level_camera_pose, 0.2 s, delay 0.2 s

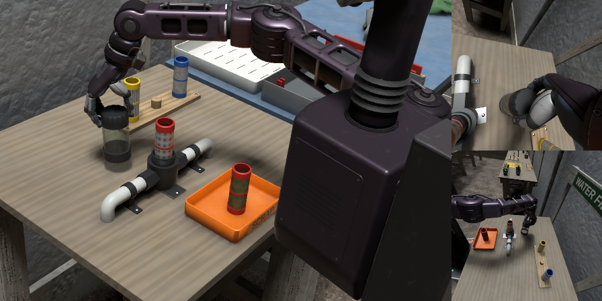R -152 644 1065, 34 94 5, -93 34 -14, 49, tips 13 11 104, 18 74 105, 3 72 105, -11 65 102, -23 66 92. Camera 765, 6 55 83, 99 -11 0
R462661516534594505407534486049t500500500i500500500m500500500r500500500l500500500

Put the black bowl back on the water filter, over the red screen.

R465640514527595517420532449035t503536489i499472495m501484497r500501500
